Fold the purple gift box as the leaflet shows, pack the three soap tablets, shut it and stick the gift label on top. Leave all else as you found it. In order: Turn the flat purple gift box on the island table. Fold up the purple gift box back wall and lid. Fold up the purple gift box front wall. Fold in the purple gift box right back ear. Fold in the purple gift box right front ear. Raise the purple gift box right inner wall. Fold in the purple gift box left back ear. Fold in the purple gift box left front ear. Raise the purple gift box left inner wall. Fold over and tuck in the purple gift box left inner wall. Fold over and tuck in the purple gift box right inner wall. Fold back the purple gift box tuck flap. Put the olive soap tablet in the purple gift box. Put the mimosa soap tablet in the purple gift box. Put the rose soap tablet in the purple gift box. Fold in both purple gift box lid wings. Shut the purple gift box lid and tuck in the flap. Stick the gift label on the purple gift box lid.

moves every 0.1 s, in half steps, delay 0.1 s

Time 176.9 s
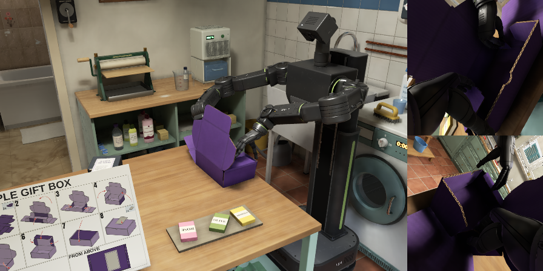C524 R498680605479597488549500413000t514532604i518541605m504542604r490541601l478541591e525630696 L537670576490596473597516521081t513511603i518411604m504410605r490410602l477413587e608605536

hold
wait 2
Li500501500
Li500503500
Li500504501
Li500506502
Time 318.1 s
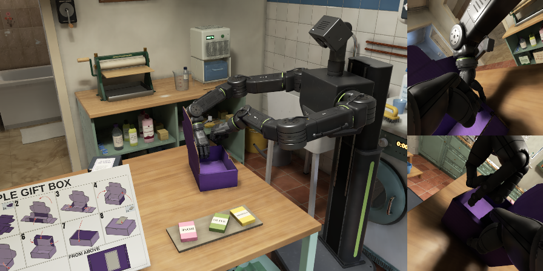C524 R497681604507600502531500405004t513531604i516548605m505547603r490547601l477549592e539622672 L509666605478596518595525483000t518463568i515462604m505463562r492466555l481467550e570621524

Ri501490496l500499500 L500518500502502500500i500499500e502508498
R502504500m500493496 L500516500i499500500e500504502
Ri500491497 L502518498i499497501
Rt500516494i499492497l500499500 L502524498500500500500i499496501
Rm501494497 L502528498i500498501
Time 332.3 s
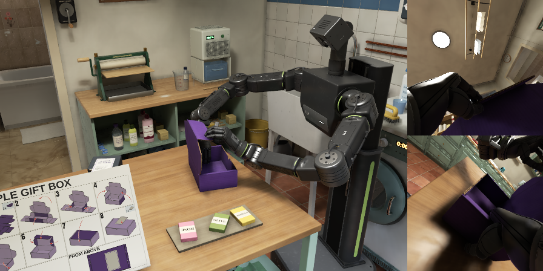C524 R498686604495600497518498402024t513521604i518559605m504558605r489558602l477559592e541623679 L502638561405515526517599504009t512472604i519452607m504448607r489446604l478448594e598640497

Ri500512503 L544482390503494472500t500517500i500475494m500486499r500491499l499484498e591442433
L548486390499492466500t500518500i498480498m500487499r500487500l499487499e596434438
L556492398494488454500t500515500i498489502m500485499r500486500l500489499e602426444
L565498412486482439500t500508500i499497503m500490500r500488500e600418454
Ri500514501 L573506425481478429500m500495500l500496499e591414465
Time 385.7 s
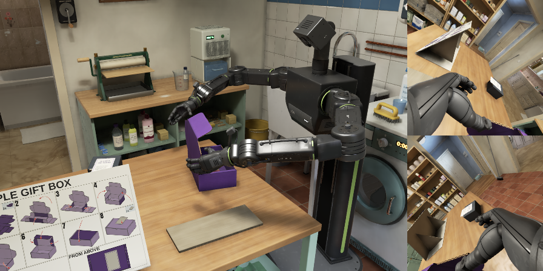C524 R470640619492521402406530514080t513490603i518589604m503589605r489590602l477588586e543621716 L490640525453521586580470552065t513499605i517422605m503422605r489421602l477421590e604613489

L498498502506498498500
R502498500498502500500
hold
hold
hold
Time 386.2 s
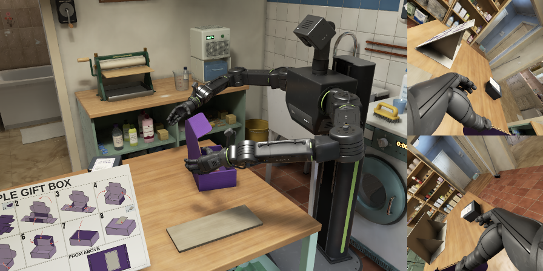C524 R469640618491517402407533515080t513490603i518589604m503589605r489590602l477588586e543622716 L489640525452518586579466551065t513499605i517422605m503422605r489421602l477421590e603615490

hold
hold
hold
L504496502
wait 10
Ll501503501
Lt509495501i501494499m500498500
Lt533476497i502485496m500488500r500494500l500501501
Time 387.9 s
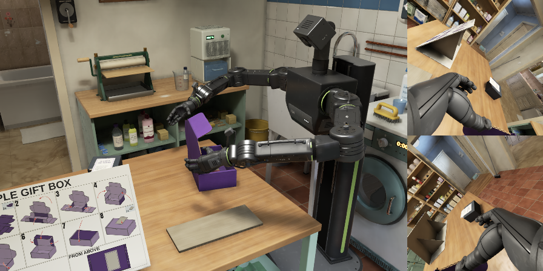C524 R469640618491517402407533515080t513490603i518589604m503589605r489590602l477588586e543622716 L489639525452518586579466551065t513499605i517422605m503422605r489421602l477421590e603614490

Lt546454484i503468486m500471496r499483497l497492497
Lt536438469i504465478m501463489r497466487l493483490
Lt503435461i503476482m501464481r497470486l491478484
Li502489490r498481488
Lt485478486i501495495r499492493
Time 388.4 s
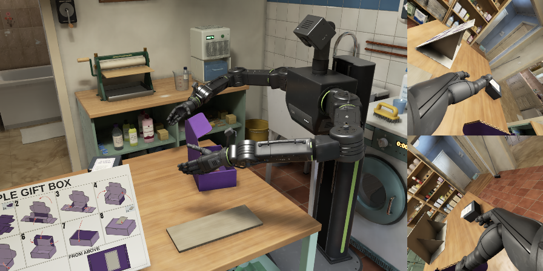C524 R469640618491517402407533515080t513490603i518589604m503589605r489590602l477588586e543622716 L489639525452518586579466551033t561426569i522383584m504377592r486387590l470404580e603614490

Lt491494497m500497496r499493493l498497496
Lt495498499i500499499l499500500
Lt497499500m500499499
Rt507504502i500504499m500501500 Ll499497496
Rt532524501i501510496m500510498r500504499l499501500
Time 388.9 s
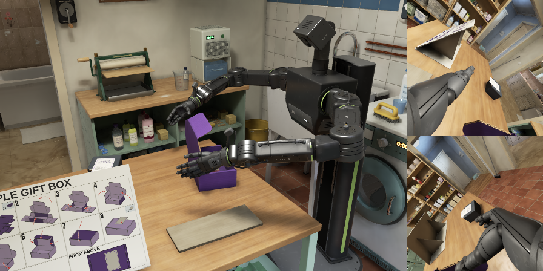C524 R469640618491517402407533515080t513490603i518589604m503589605r489590602l477588586e543622716 L489639525452518586579466551025t547413562i522379581m504371585r485379582l467400575e603614490

Rt548550489i503522487m501518496r499512496l497504498
Rt541570471i504526481m501533485r498519491l494507495
Rt507573460i503518485r497521486l492513489
Rt485552469i502508492m500518486r497515489l493512488
Ri501505495m500506494
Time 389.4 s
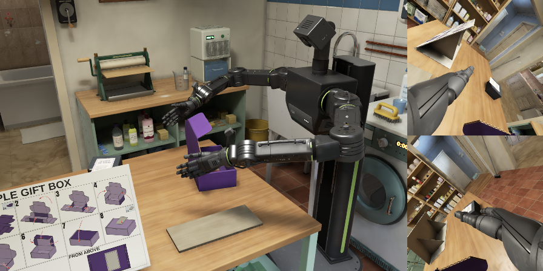C524 R469640618491517402407533515046t567560579i521615587m504621593r487609593l471594581e543622716 L489639525452518586579466551025t547413563i522379581m504371585r485378582l467398574e603614490

Rt489510494i501504496m500504495r499507493
Rt495504498l499503496 L502498502l500501500
R513498470i500502498 L499496534
R527494431t499500500 L495494578l500498497
R537494413t501499500l499502497e468526455 L498494598
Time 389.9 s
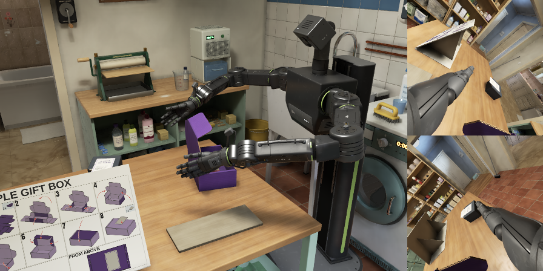C524 R470640617491518402407533515025t547587562i522621581m504629585r485621582l467601574e542624714 L489639527452518586579466551025t547413563i522379581m504371585r485378582l467400576e601612490

R537494421t500500501e472526457 L503496588
R536496443 L514496567
R537498461i500499500 L520498549l499498497
R541498474500502500500 L529498539500498500500
R543500482500504500500i500499501 L533500533500496500500e491438522
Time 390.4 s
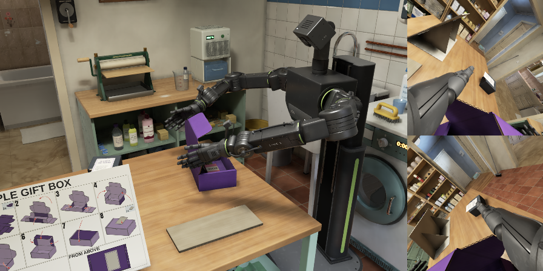C524 R476639604491518402407533515025t547587563i522622580m504629585r485621582l467601574e538627709 L489639541452518586579467551025t547413563i522379581m504371585r485378582l467399574e596598494

R545500484500506500500 L535500533500494500500e491440524
R545500484500508500500 L533500533500492500500e491452522
R543500478500508500500 L531500537500492500500e491466518
R541500472498508500500 L524500543500490500500e489480514
R537500463498508500500l500500499e489540466 L520500551500492500500l500501500e483486515
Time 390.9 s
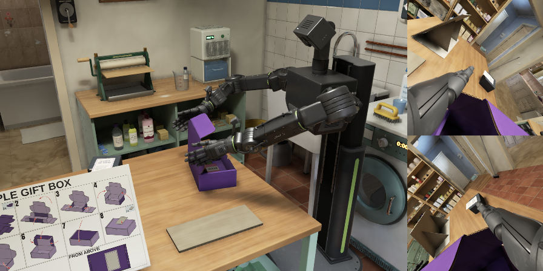C524 R484639601485519403408533520025t547587563i522621581m504629585r485621582l467604571e539632708 L496639547447518583576467555025t547413563i522379581m504371585r485378582l466396570e595585499

R534500457496508500500l500498502e490550458 L514502553500492500500l500503502e477490517
R528504457498508500500l499499500e492558452 L510504550502494500500l499501500e473492519
R524502455496506500500l499500499e494560450 L504504550502494500500l499500498e471490521
R522502457498504500500l498501497e496558446 L502502550l499499497
R520500457498504500500l499501497e494548448 L500500550502496500500l499499496
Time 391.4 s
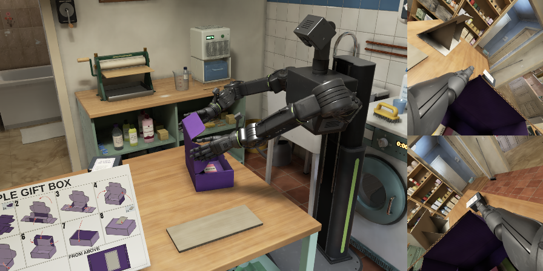C524 R489639594480519404409533525025t547587563i522621581m504629585r485621582l467602573e537639701 L498639556443518580573467560025t547413563i522379581m504371585r485378582l467398574e591583502

R515500467l499501496e494532456 L501498540l499499496
hold
L501498514
R504498494l500499500 Li500499499
Lr500502502l500502503
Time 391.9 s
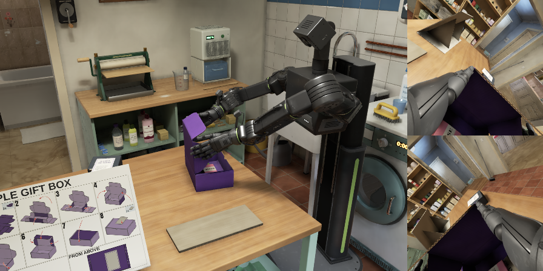C524 R491640589478519404409533527025t547587563i522621581m504629585r485623580l466605568e536645694 L497639561441518579572467561025t547413563i522379580m504371585r485377580l466395567e587580506

Rl500498502 Lr500502503
Rr500498503l500498503 Li500501501l500503504
Lr500503504l500503504
Ri501498502r500497504l500498504 Lm500501501r500504504l500503504
Li500502501l500503504
